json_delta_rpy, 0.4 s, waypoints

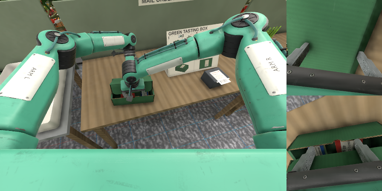R 509 52 98, 14 1 -99, -11 99 -1, 90. L 629 69 113, -63 -8 -78, 77 8 -63, 110. Base. Head 0 55. Camera 129 0 636, 57 0 -82, 0 -100 0

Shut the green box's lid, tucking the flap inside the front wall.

{"right": {"position": {"x": 4.4, "y": 0.0, "z": 1.8}, "rotation": {"roll": 0.1, "pitch": -0.5, "yaw": -0.1}}, "left": {"position": {"x": -1.7, "y": -0.9, "z": 1.6}, "rotation": {"roll": 0.1, "pitch": 0.2, "yaw": 0.0}}}
